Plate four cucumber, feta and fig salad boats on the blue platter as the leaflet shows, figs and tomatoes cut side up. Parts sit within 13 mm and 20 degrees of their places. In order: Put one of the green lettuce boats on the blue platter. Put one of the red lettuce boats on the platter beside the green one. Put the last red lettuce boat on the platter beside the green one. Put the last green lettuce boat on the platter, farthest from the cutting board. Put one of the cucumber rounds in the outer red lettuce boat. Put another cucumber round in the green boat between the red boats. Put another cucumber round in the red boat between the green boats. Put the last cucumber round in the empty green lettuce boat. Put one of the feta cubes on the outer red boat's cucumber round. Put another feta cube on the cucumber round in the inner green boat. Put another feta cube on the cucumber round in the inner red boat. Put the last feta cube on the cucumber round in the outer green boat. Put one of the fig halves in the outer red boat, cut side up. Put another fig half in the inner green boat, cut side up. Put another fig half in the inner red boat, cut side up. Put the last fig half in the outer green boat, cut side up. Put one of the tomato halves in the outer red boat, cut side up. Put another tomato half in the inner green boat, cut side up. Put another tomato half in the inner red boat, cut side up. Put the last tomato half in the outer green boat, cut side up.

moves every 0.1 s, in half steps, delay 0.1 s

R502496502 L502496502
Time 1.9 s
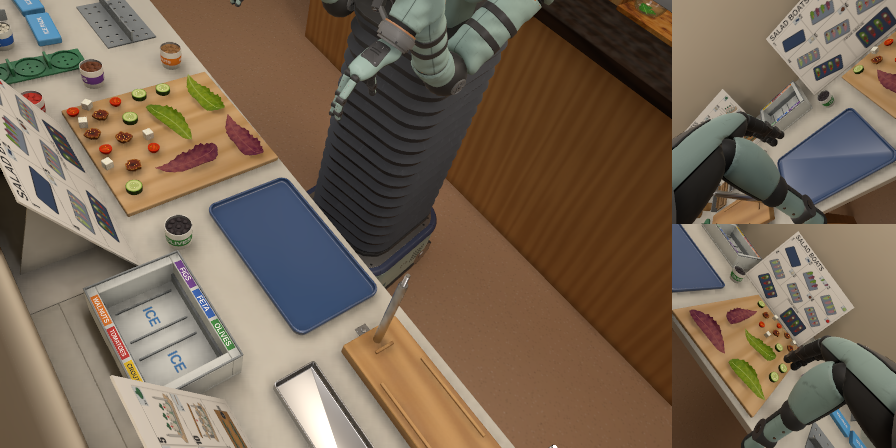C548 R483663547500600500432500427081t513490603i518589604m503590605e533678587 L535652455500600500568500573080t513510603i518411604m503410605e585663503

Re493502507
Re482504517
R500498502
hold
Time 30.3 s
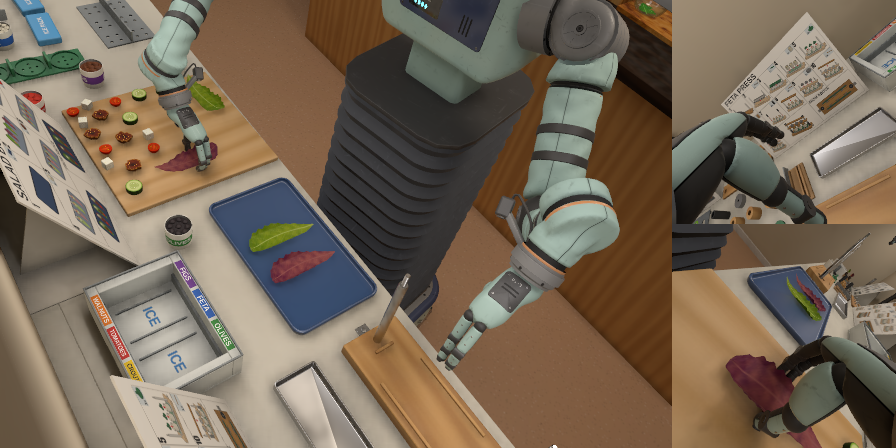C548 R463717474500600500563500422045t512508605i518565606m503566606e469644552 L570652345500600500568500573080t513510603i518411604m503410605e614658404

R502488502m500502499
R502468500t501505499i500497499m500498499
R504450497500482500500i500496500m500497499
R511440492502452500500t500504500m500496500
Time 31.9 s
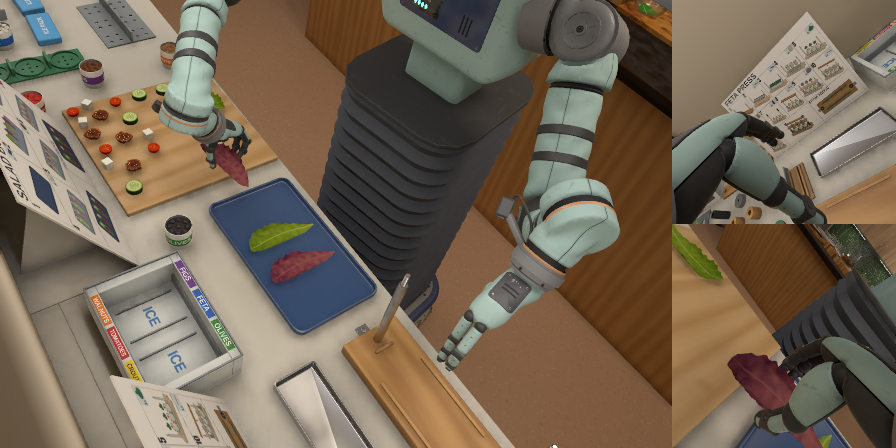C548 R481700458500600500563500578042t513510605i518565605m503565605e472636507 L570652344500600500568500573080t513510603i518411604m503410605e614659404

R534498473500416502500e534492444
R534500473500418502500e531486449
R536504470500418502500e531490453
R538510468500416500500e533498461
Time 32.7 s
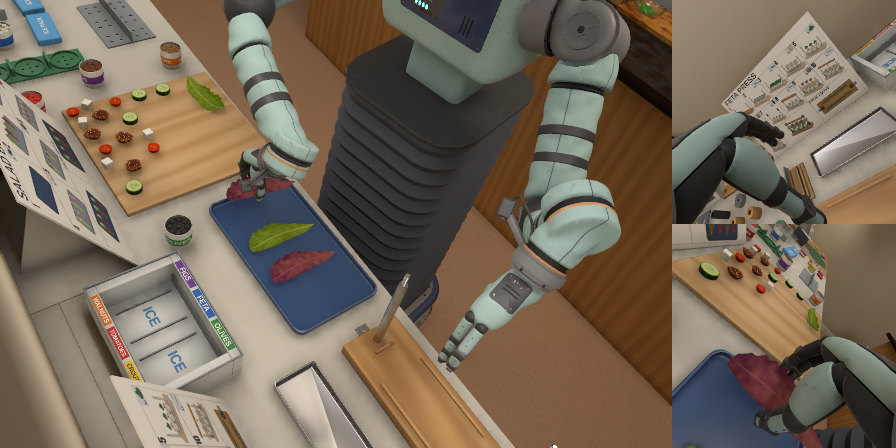C548 R496706445500600501444499583042t513510605i518565605m503565605e487638490 L570652344500600500568500573080t513510603i518411604m503410605e614659404

hold
R501498504
hold
R500502502
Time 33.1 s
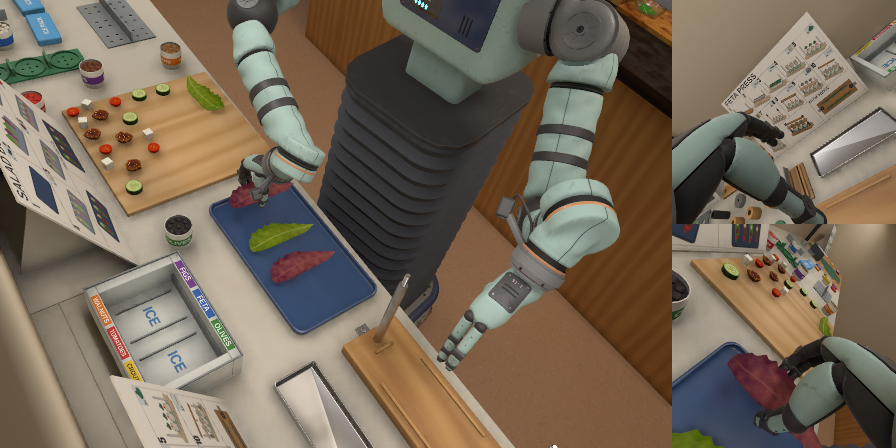C548 R496707445500600500440500580042t513510605i518565605m503565605e487639490 L570652344500600500568500573080t513510603i518411604m503410605e614659404

R503514504
R503528506498500500500
R503538504
R503538504
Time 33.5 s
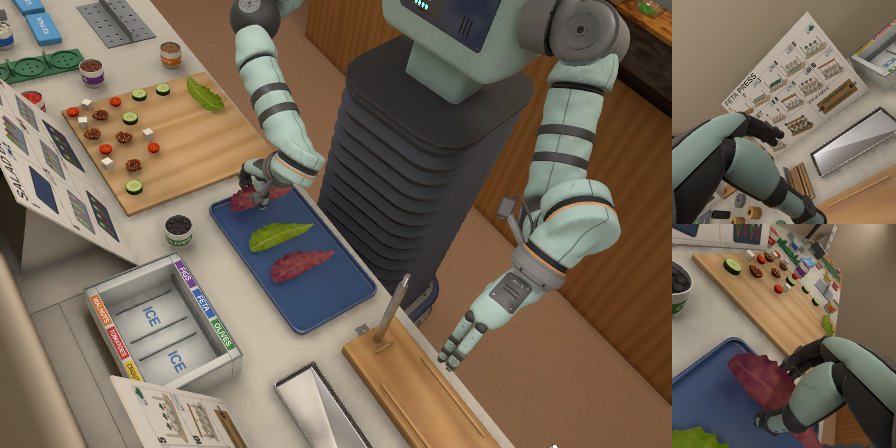C548 R496712445500600500440500580042t513510605i518565605m503565605e490644491 L570652344500600500568500573080t513510603i518411604m503410605e614659404

R500530502
R500518502
hold
hold
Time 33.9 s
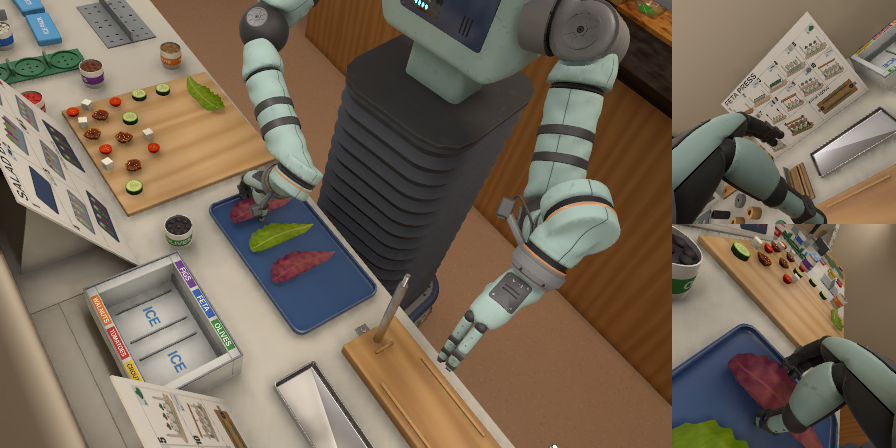C548 R496718445500600500440500580042t513510605i518565605m503565605e493647491 L570652344500600500568500573080t513510603i518411604m503410605e614659404

R501496504500498500500
hold
Rt499503500i500498500
Rt501500500i500499500m500499500
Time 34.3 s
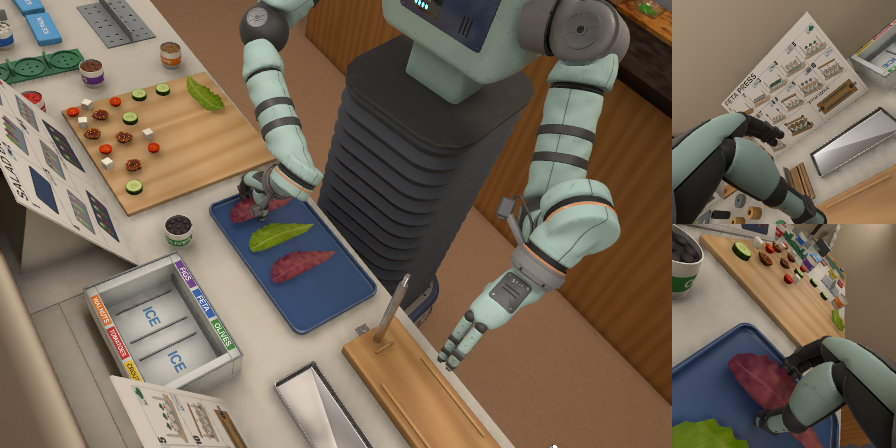C548 R496718445500600500440500580042t513510605i518565605m503565605e493647491 L570652344500600500568500573080t513510603i518411604m503410605e614659404

Rt500499500i500501500m500501500
Rt500498500i500502500m500502500
Rt500498500i500503500m500503500
Rt500497500i500503500m500503500
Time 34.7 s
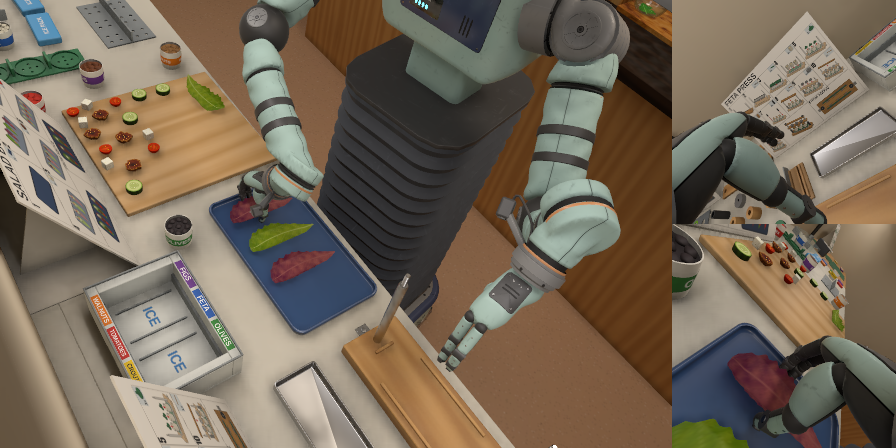C548 R496718445500600500440500580047t513508605i518567605m503567605e492647491 L570652344500600500568500573080t513510603i518411604m503410605e614659404

Rt500495500i500507500m500507500
Rt500498500
Rt500499500
hold
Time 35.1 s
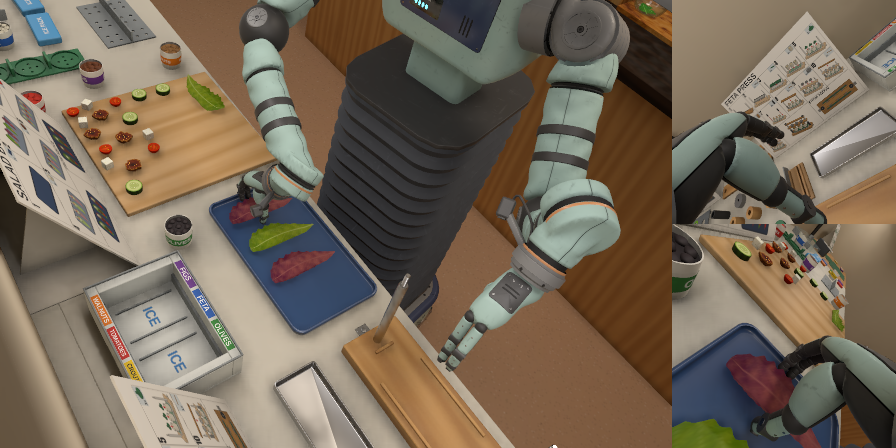C548 R496718445500600500440500580056t513504605i518573605m503573605e492647491 L570652344500600500568500573080t513510603i518411604m503410605e614659404

R500488502
R500470502
R496446511500508500500
R489424522500518500500
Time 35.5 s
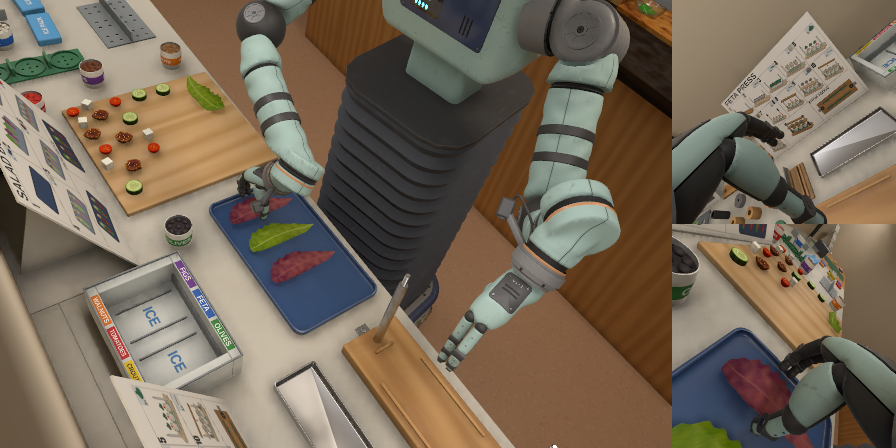C548 R496714445500600500440500580057t513504605i518573605m503574605e491645491 L570652344500600500568500573080t513510603i518411604m503410605e614659404

R479424548500532500500
R463444580500544498500
R451468604502552498500
R448484613502558498500
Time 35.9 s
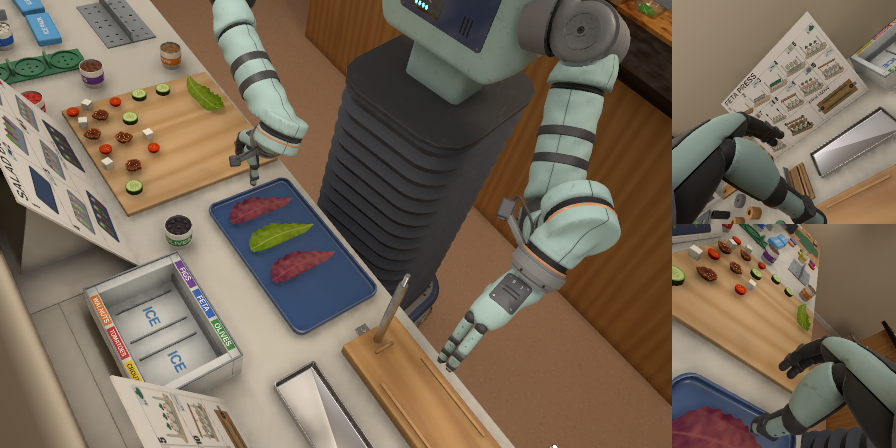C548 R488700461499600499469501595057t513504605i518574605m503574605e472630502 L570652344500600500569500573080t513510603i518411604m503410605e614659404

R448494615502564498500
R448498613504566497500
R448500613504566497500
R448500613502564500500
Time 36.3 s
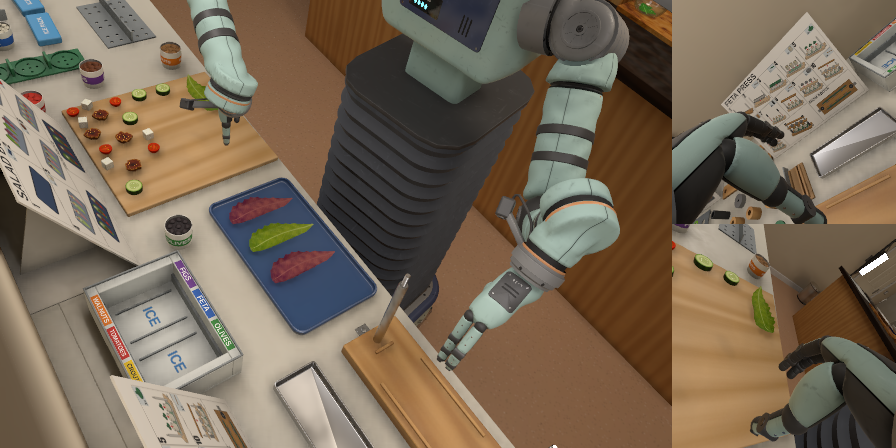C548 R478699482500600499511501599057t513504605i518574605m503574605e464627520 L570652345500600500569500573080t513510603i518411604m503410605e614659404

R448498615502564500500
R448498615502560500500
R449500609500554500500
R452502602500546500500
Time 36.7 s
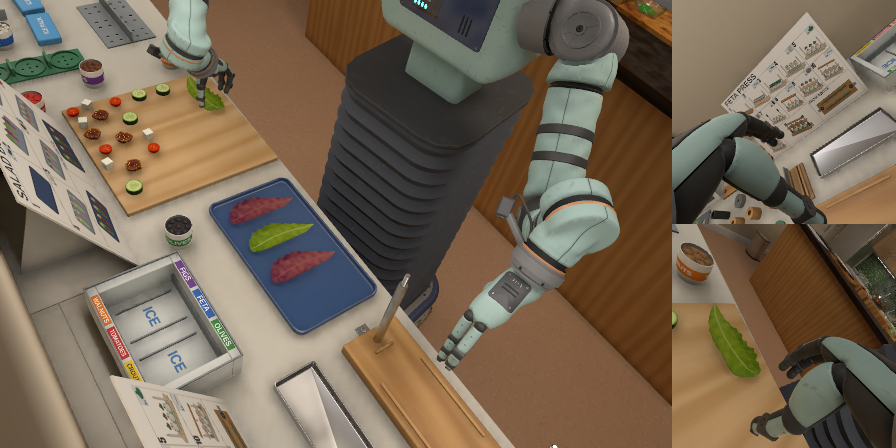C548 R465700510500600499559501580057t513504605i518574605m503574605e460621552 L570652345500600500569500573080t513510603i518411604m503410605e614659404

R462506584502534500500
R476514556502522500500
R488514528500512500500
R498506510
